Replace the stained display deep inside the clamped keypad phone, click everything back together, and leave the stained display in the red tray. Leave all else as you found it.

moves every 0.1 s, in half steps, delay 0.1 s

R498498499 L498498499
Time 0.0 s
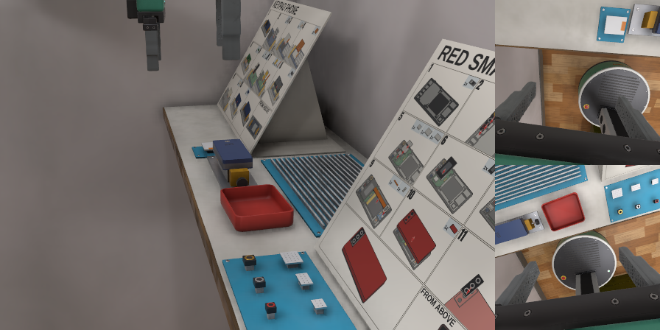C519 R495529439501600500509500400110e476487348 L457549534500600499509499400110e375494581

B503497494
B511492481
R500500493 B518486468
B519485467
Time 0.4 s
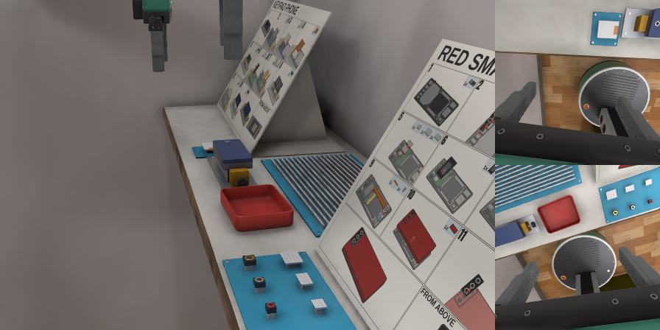C519 R497528434501600500506499400110e476487345 L462549530501600499505499400110e381494579

B513490479
hold
hold
hold
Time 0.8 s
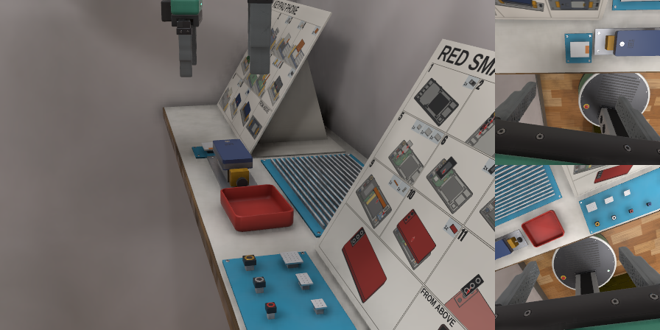C519 R503529422500600501501501400110e476487334 L474549520500600500500500400110e396494575

hold
hold
hold
hold
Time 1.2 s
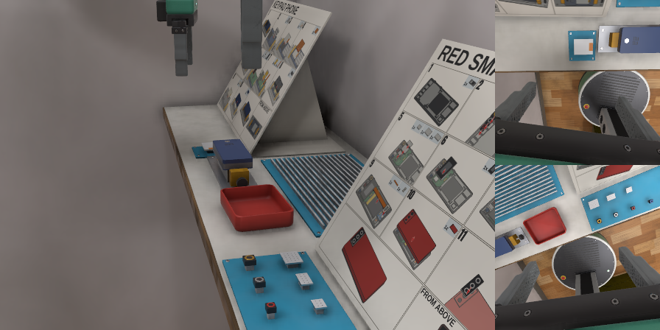C519 R502529423501600500501500400110e475487335 L473550522500600499500499400110e396494575

R495496501
hold
L497498498
R497500494 L500498496500502500460
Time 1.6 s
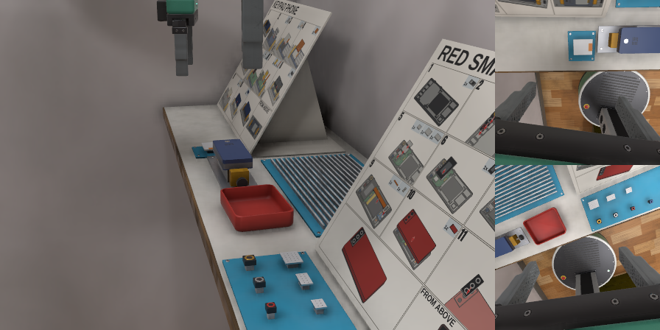C519 R502529424501600500501500400110e476487335 L472549522500600499500499400110e396494575

R489500487 L501498494500504500500
R475498476 L503498490500510500500
R454498459 L506498482500518500500
R439498446 L510498476500524500500
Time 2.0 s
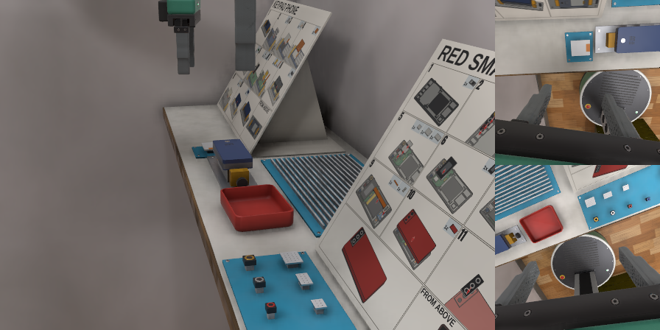C519 R499529420501600500501500400110e474487332 L473550521500600499495499400070e396494575

R432498437 L513496470500530500500
R429498435 L514498469500534500500
R427500434 L515498467500536500500
R429498435 L515498467501536498500
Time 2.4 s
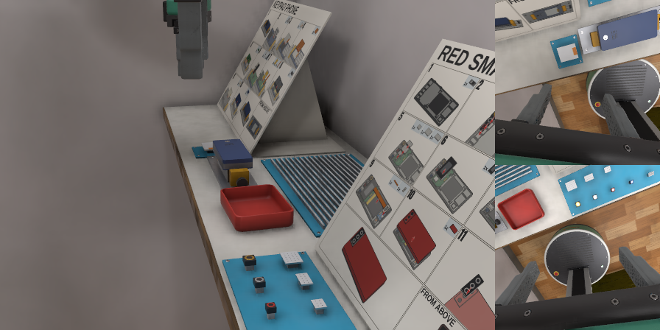C519 R485529408501600500501500400110e467487319 L476549515500600499473499404070e402497573

R431498439e450500438 L515498467501536498500
R439498446 L515498467500536500500
R454500459 L516498468500536500500
R471500474 L516500468500536500500
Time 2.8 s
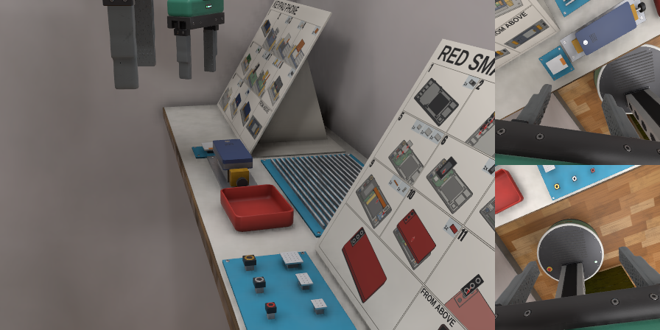C519 R472528396501600500501500400110e457487306 L480549508500600499449499414070e408499570

L515502470500534500500
R495498497 L515502470500534500500
L516502468500536500500
L515504467500536500500
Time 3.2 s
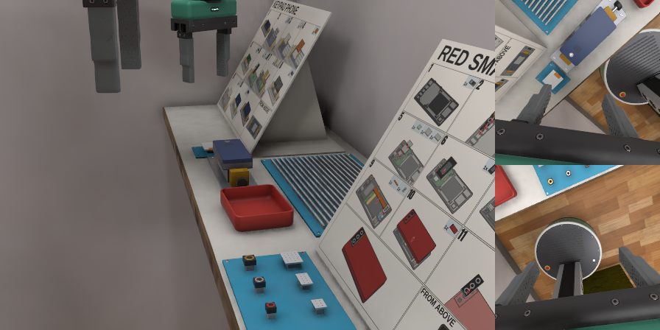C519 R470529394501600500501500400110e454486303 L484550501500600500429499430070e415501566

L515508467500536500500
L514512469500536500500
L515516470500536500500
L515522470500534500500
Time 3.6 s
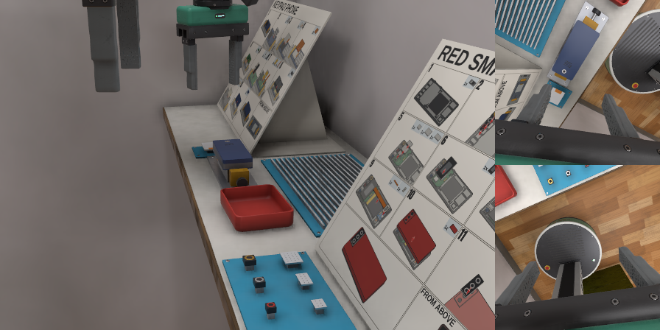C519 R470529394501600500501500400110e454486303 L487552495499600500413499451070e422503562

L516532468501534498500
L514544469501534498500
L511558474500528500500
L507562483500520500500
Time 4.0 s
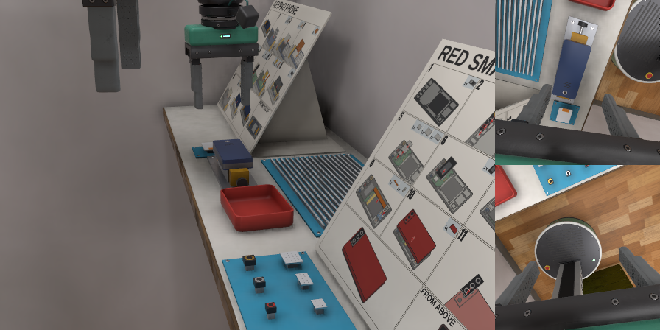C519 R470529394501600500501500400110e454486303 L491560489500600501403500474070e427506558

L502548492498510499500
L499530497498504499500
hold
hold
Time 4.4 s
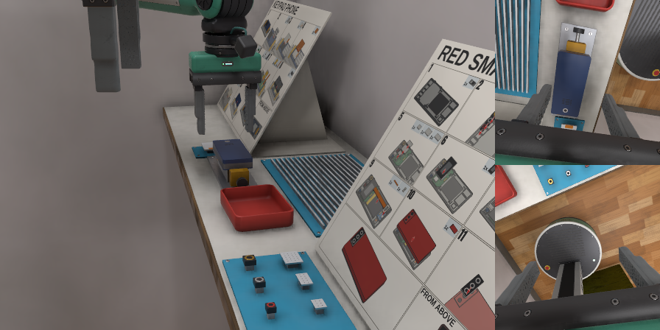C519 R470529394501600500501500400110e454486303 L491570487500600500402500481070e427508555

L498498499
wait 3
L497496501
R497498498
hold
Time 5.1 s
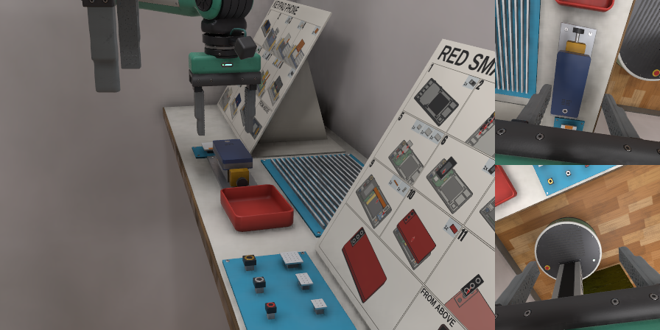C519 R470529394501600500501500400110e454486303 L491569487500600500402500481070e427508554

hold
L500502500
L501504503
L505510507
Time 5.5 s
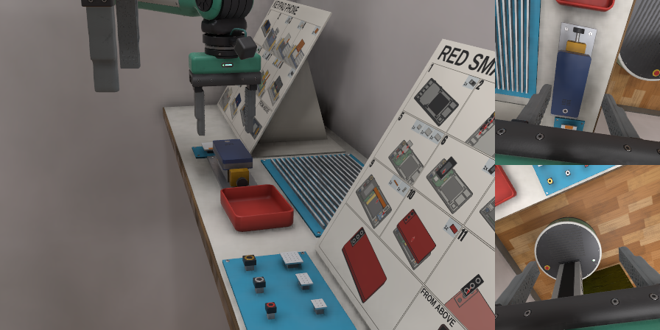C519 R470529394501600500501500400110e454486303 L492570487500600500402500481070e427508554

L508516510
L508518510
L507518508
L503520506
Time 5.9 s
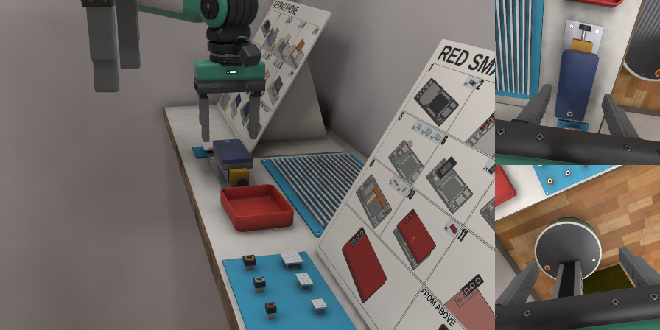C519 R470529394501600500501500400110e454486303 L493573489500600500402500481070e427509554

L501524503
L500524500
L498522499
L498518499
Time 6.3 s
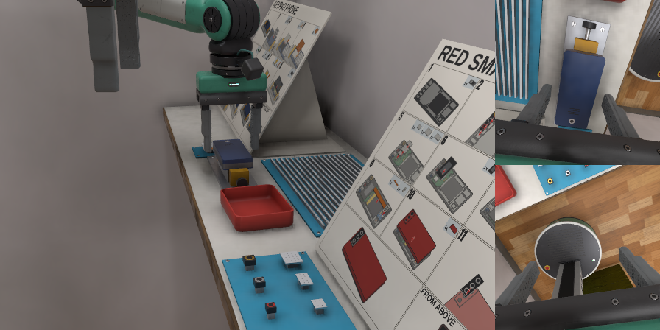C519 R470528394501600500501500400110e454486303 L494578489500600500402500481070e427510553

L498510499
L498504499
hold
hold
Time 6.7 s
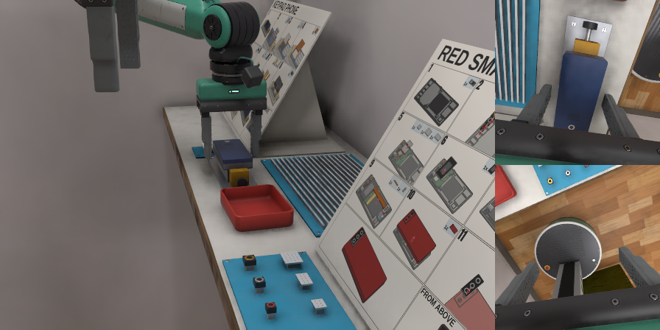C519 R470529394501600500501500400110e454486303 L494581489500600500402500481070e427510552

L498498499499500497469
hold
L497498501500500500500
hold
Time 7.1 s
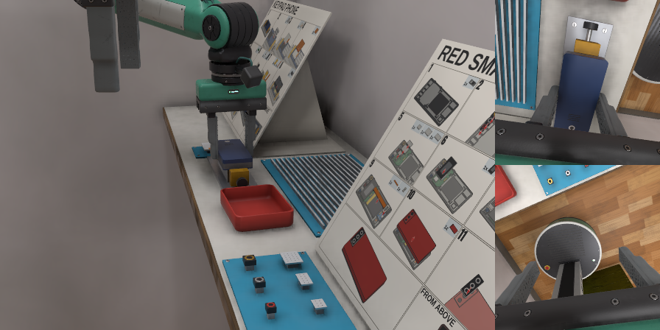C519 R470529394501600500501500400110e454486303 L494581489501600500402501481049e426510553

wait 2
L497490501
L497482501
L497474501
L501476498
L517476494
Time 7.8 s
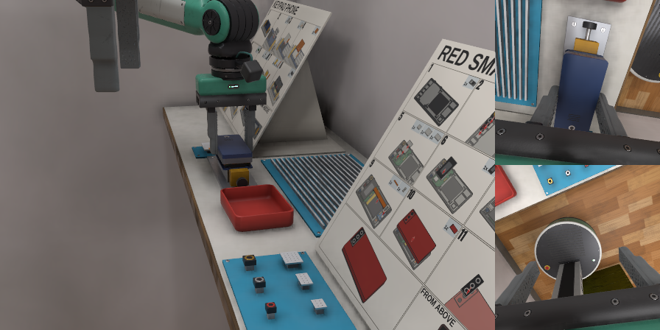C519 R470528394501600500501500400110e454486303 L494578489500600500402500481049e427510553

L538478490
L563484483
L582490478
L594494474
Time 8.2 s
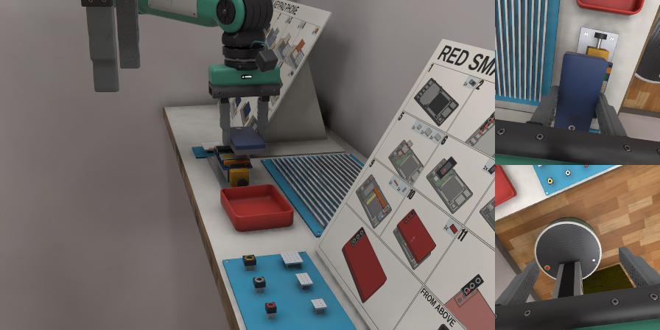C519 R470529394501600500501500400110e454486303 L502574488500600500402500481049e432510550

L598496474
L598496474
L597498476
L592506477
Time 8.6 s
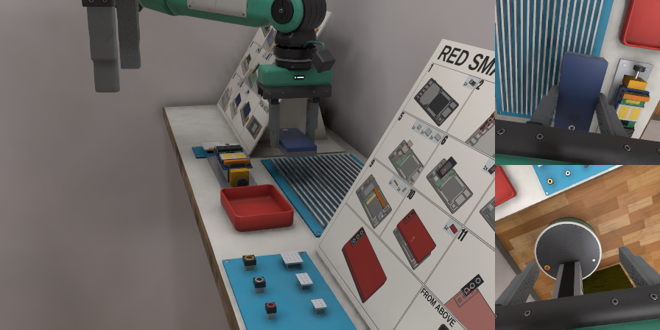C519 R470529394501600500501500400110e454486303 L522574482499600500402499481049e447509537

L582516478
L563532483
L541542489
L520542498
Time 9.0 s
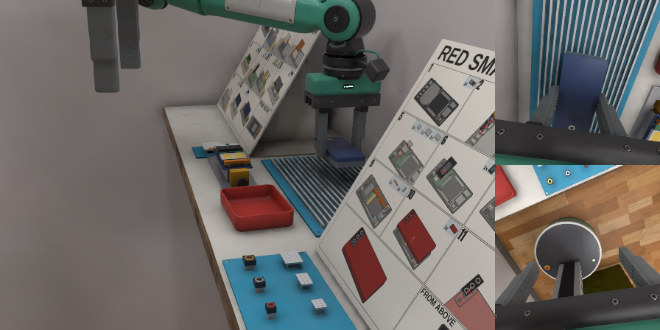C519 R470529394501600500501500400110e454486303 L539578477499600500402499481049e459507523

L506532501
L499522502
L497516501
hold
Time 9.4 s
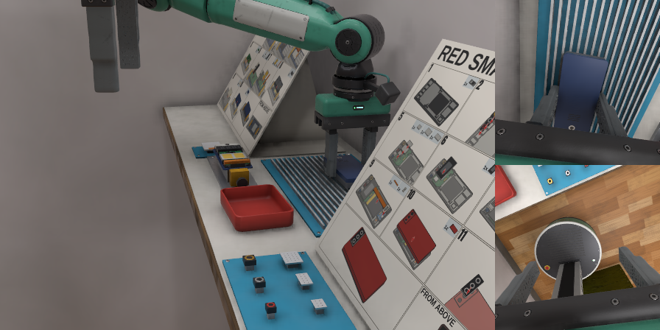C519 R470528394501600500501500400110e454486303 L542585477500600500402500481049e461507518

L497502501500500500513
hold
hold
hold
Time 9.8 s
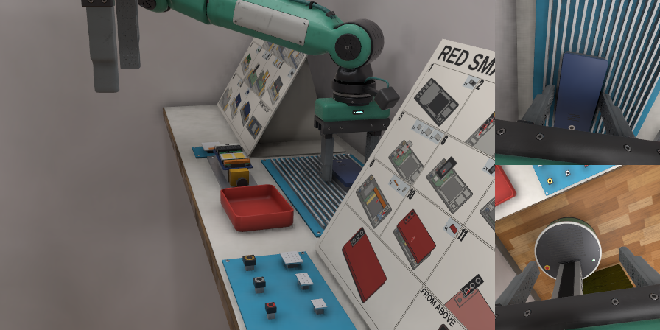C519 R470529394501600500501500400110e454486303 L542586477500600500402500481062e461507517

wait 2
L497486501
L497472501
L491456504
L480448507498500499490
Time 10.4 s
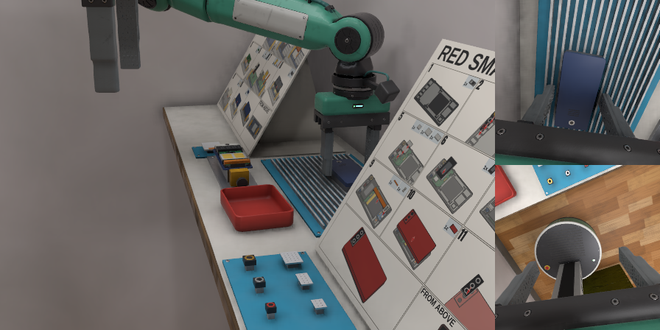C519 R470529394501600500501500400110e454486303 L542583477500600500402500481062e461507519

L456452516
L432466525500500500500
L411482534
L397492537
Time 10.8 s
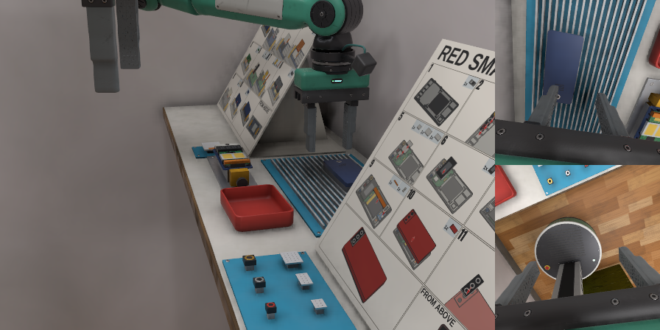C519 R470529394501600500501500400110e454486303 L532574481501600500402501481052e455508529

L392498539
L392500539
L393502540
L396504539
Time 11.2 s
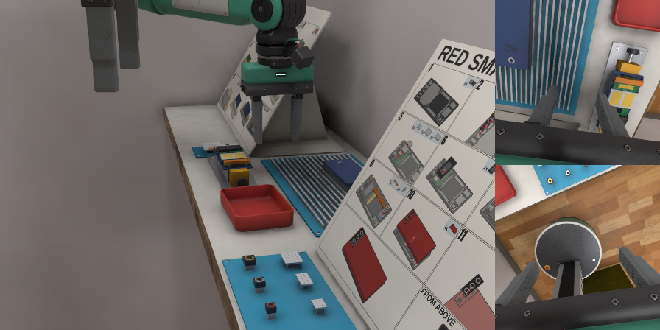C519 R470528394501600500501500400110e454486303 L510574489501600500402501481052e439510545

L409506533
L430510524
L460514514
L481516505
